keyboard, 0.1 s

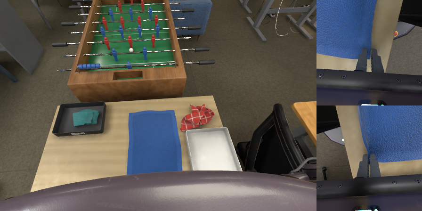R 114 800 12, -2 100 5, -8 -5 99, 3. L -131 800 -8, 0 100 5, 8 5 -100, 8. Base. Camera 815, 0 85 53, 100 0 0

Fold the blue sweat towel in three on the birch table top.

R> r5 w3 x1 L> a1 r5 w3 x1
